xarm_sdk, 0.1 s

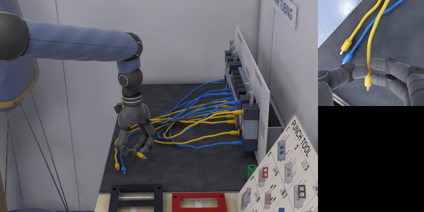R 623 -407 45, 3 -3 -100, 70 71 0, 2, tips 0 -15 159, 15 7 160, -15 11 160. Base. Camera 774 -1792 821, -5 91 -40, 100 4 -3
arm.set_servo_cartesian([623.4, -407.3, 45.4, 179.8, 2.6, 135.5])
arm.set_gripper_position(12)
arm.move_thumb(0.0, -15.5, 158.9)
arm.move_index(15.2, 7.0, 160.3)
arm.move_middle(-15.2, 11.1, 160.1)
base.move(0.0, 0.0, 0.0)

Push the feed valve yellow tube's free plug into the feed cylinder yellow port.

arm.set_servo_cartesian([609.9, -390.6, 64.9, 179.8, 2.6, 135.4])
arm.set_gripper_position(0)
arm.move_thumb(0.0, -11.5, 157.0)
arm.move_index(15.2, 3.1, 157.8)
arm.move_middle(-15.2, 8.9, 159.1)
